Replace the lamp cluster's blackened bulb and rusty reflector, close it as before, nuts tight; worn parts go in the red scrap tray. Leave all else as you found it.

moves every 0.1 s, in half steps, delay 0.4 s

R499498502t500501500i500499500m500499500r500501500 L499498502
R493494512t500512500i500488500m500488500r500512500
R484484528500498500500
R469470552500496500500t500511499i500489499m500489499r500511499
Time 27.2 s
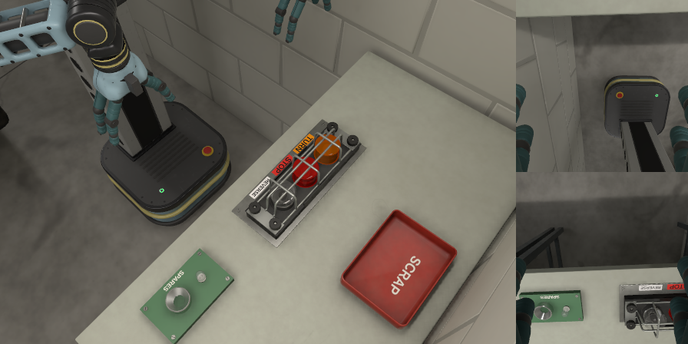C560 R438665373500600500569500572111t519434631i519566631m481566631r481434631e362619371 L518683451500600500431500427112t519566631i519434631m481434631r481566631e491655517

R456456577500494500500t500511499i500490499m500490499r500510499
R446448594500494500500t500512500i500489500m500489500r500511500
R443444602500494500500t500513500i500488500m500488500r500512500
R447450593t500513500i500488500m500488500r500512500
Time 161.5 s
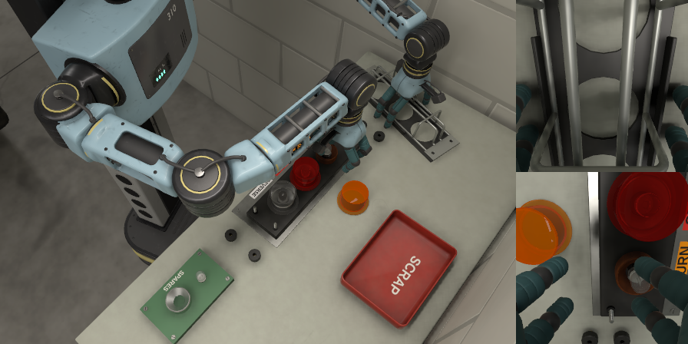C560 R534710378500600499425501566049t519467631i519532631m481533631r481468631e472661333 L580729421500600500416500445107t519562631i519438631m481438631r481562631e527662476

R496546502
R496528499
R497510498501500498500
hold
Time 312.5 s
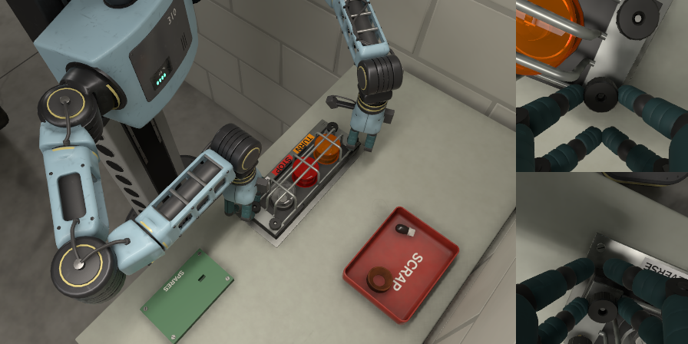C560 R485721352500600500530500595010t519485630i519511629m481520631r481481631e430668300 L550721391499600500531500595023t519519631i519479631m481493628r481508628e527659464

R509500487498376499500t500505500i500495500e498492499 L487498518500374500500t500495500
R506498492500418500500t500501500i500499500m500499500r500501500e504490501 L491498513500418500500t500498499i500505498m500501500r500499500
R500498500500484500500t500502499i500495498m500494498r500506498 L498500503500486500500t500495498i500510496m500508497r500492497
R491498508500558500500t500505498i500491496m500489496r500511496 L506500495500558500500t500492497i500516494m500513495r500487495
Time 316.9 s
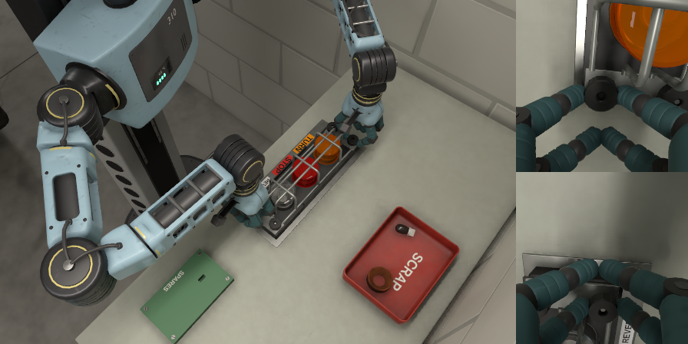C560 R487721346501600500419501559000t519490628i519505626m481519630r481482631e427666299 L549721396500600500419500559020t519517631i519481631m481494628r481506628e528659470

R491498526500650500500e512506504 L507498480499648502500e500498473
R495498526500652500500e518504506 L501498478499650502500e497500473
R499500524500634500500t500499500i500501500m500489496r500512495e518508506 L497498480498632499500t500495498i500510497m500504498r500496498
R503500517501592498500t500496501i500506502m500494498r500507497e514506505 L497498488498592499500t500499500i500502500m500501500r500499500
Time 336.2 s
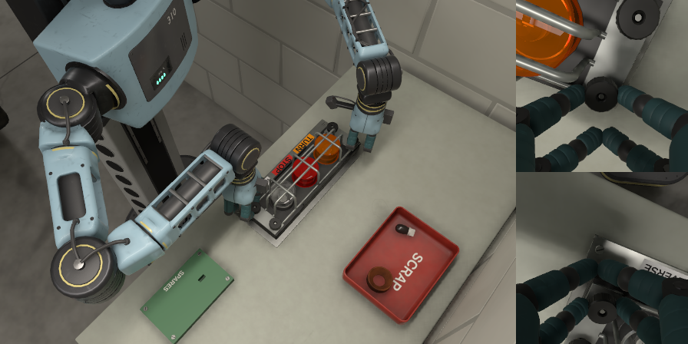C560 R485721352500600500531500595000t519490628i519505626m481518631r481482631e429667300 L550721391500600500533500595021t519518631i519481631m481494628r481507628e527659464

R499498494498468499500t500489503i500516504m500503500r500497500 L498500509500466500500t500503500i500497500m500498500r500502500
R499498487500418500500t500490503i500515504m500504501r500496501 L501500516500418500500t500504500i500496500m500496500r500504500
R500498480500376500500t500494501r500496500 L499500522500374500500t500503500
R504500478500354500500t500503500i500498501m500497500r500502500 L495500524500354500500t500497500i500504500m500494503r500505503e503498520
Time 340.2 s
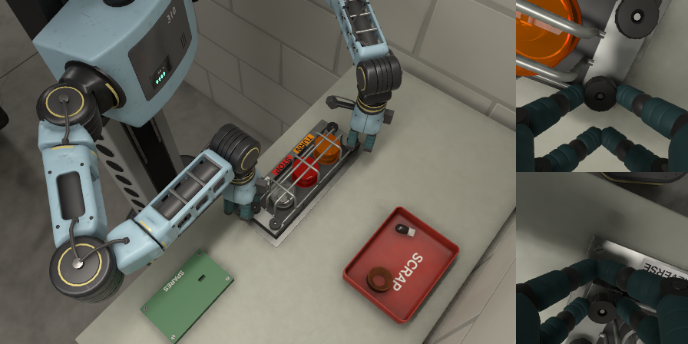C560 R485721352500600500533500595000t519491627i519504626m481518631r481482631e429667300 L550721391500600500533500595020t519517630i519481631m481494628r481506628e527659464

Ri500501500
hold
hold
Lm500510495r500490495
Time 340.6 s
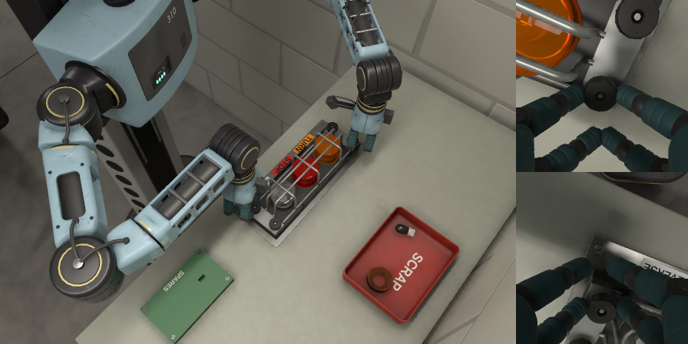C560 R485721353500600500533500595011t519485630i519512630m481518631r481481631e429667300 L550721391500600500532500595020t519517630i519481631m481494628r481506628e527659464

Lt499491497i500516494m500508496r500492496
R500498500500502500500t500498500i500503501m500497499r500502499 Lt500496499i500506498m500502498r500498498
Rt500495500i500507501m500502499r500498500 L496498502500502500500t500501500i500499500m500497500r500503500
R501500498t500492501i500511501m500505500r500496500 Lt500503500i500497500m500495500r500505500
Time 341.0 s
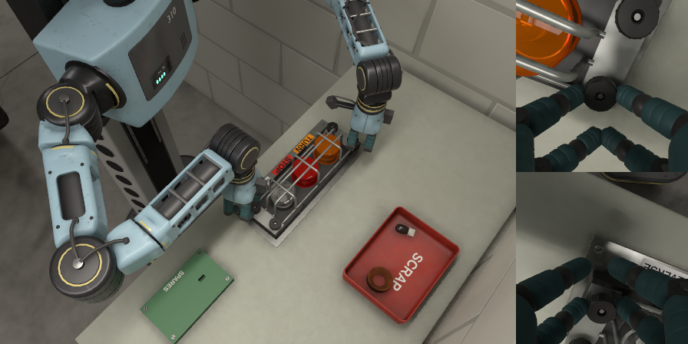C560 R485721353500600500532500595011t519485630i519512630m481518631r481481631e429667300 L550721391500600500532500595020t519517630i519481631m481494628r481506628e527659464

R500498500500498500500m500505500r500495500 L497496500500500500500t500505500i500495500m500494501r500506501
R497484500 L499482502t500507500i500494500m500487502r500513502
R497464500m500502500r500498500 L499464502t500504500i500497500m500487502r500513502
R496436499 L498434506i500501500m500489502r500511502
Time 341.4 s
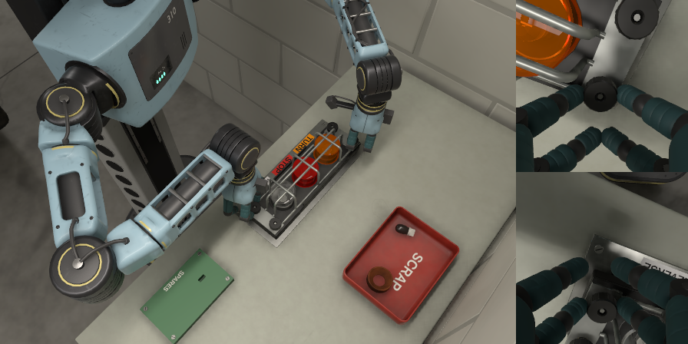C560 R485721352500600500533500594019t519481630i519516630m481520631r481480631e429667300 L550721391500600500533500594023t519518630i519479631m481492628r481507628e527659464

R495414496 L496410509i500502500
R489402482 L488398523t500500501m500497501
R478398466t500495500i500505500m500504500r500496500 L481398536t500506501i500495500m500493501r500507501
R472400457t500483500i500517500m500516500r500484500 L485402544t500516500i500484500m500483500r500517500e500456534
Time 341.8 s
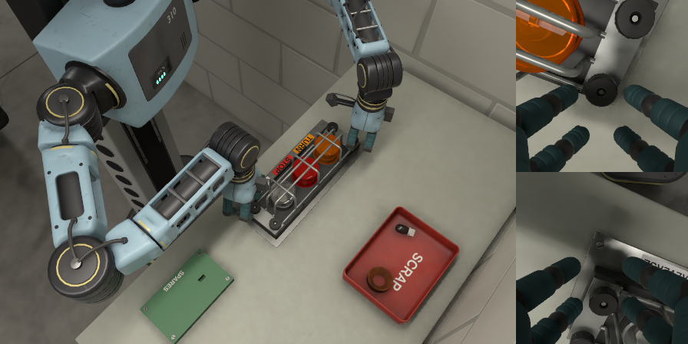C560 R485718352500600500532500595031t519476631i519523631m481524631r481476631e429666300 L550718391500600500533500595034t519524630i519474631m481480630r481520630e527658464

R469402458r500484500 L495408541i500484500m500484500r500516500e496460532
R474416468i500512500 L504420532m500489500e495460516
R481434479 L508436523e496472509
R489460487 L507460515
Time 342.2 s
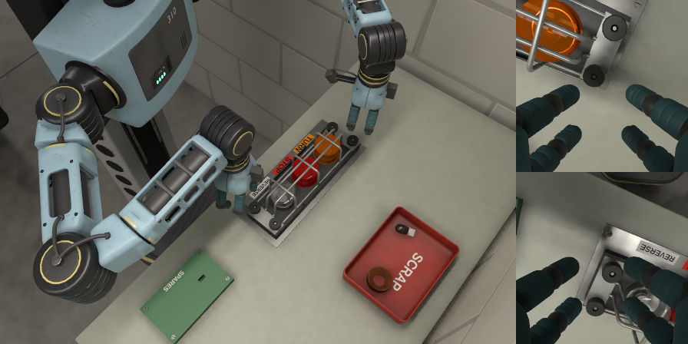C560 R483702348501600500532500595036t519473631i519526631m481526631r481474631e427661299 L549702395500600500533500594038t519528631i519474631m481473631r481526631e527652468

R495480494
hold
hold
hold
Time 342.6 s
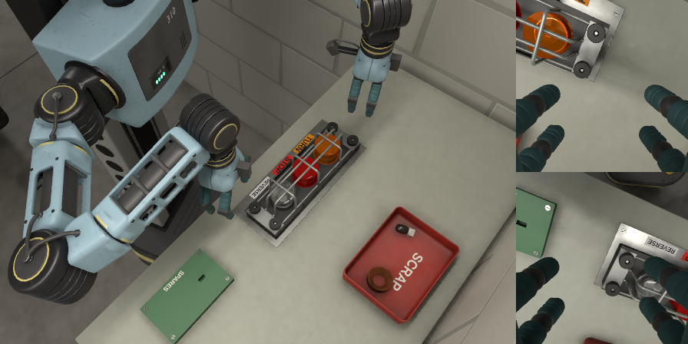C560 R479689343501600500532500595064t519460631i519540631m481539631r481460631e421656297 L549689400500600500533500595064t519540631i519460631m481460631r481540631e527646472

R498498503
hold
hold
L499500502
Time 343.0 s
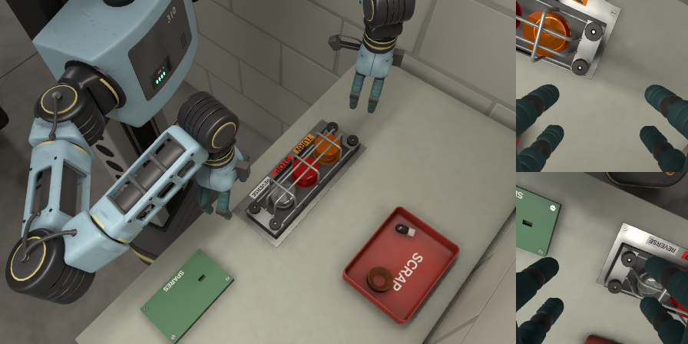C560 R478688342500600500532500595064t519460631i519540631m481540631r481460631e421655297 L550688400500600500533500595064t519540631i519460631m481460631r481540631e527645472

hold
hold
hold
hold
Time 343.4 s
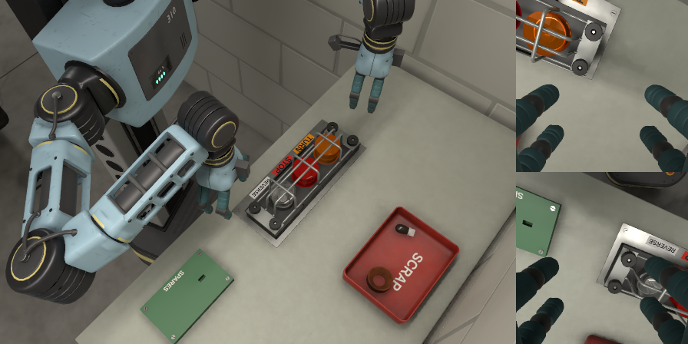C560 R478687343500600500532500595064t519460631i519540631m481540631r481460631e421655297 L550688400500600500533500595064t519540631i519460631m481460631r481540631e527645472

hold
hold
hold
hold
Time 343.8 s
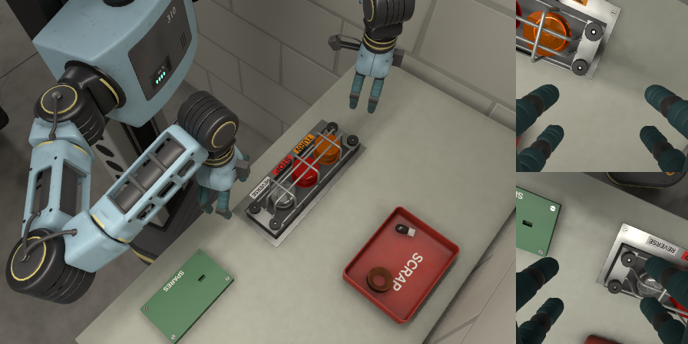C560 R478687343500600500532500595064t519460631i519540631m481540631r481460631e421655297 L550688400500600500533500595064t519540631i519460631m481460631r481540631e527645472

done
